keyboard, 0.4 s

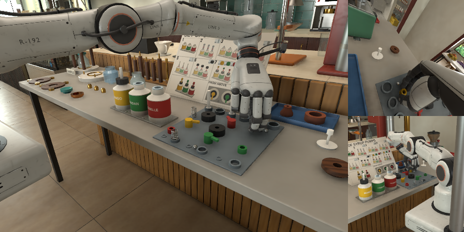R 232 315 617, 0 100 0, -10 0 -100, 18, tips 21 44 177, 34 82 178, 9 85 178, -14 57 94, -30 55 85. Base. Camera 338, -2 41 91, 100 4 0

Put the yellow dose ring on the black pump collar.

> a3 r13 w2 e1 x18 thumb 0 5 -2 index -1 -1 -1 middle 0 -2 -1 ring 0 0 -7 little 1 1 -6
